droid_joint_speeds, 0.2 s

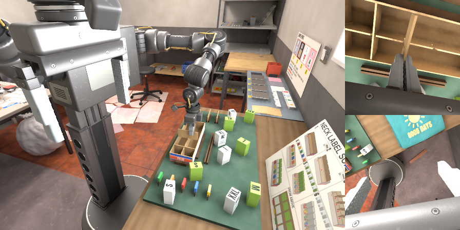R joints 148 27 -140 83 -84 50 125, 520 -362 513, 0 0 -100, 0 -100 0, 110. L joints 92 23 -114 116 -69 -8 14, 434 166 112, 0 0 -100, -22 98 0, 2. Torso joints 799. Base. Camera 746 -505 648, -46 73 -51, 85 52 -1

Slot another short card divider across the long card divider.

[0.00, 0.00, 0.00, 0.00, 0.00, 0.00, 0.00, 0.00, -0.13, -0.01, -0.05, -0.08, 0.05, -0.12, -0.07, 1.00, 0.000, 0.000, 0.000, 0.00]
